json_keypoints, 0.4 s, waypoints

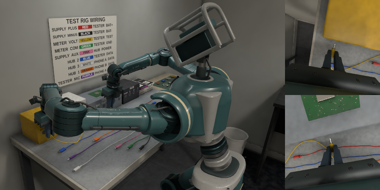R 505 13 62, 18 0 -98, -1 -100 0, 9. L 507 376 61, 18 -1 -98, 0 -100 1, 9. Base. Camera -299 853 611, 53 -76 -38, -81 -59 4
{"right": {"points": [483.7, 12.7, 179.8, 505.5, 27.4, 61.8, 505.3, -1.7, 61.7]}, "left": {"points": [485.3, 376.9, 178.9, 507.2, 361.4, 61.1, 507.2, 390.4, 60.8]}, "base": [0.0, 0.0, 0.000]}

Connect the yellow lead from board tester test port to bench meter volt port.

{"right": {"points": [498.7, 12.4, 179.0, 520.1, 23.0, 61.0, 520.2, 2.5, 61.0]}, "left": {"points": [499.1, 377.1, 178.6, 521.0, 366.0, 60.7, 521.0, 386.0, 60.5]}, "base": [-0.1, 0.0, 0.000]}
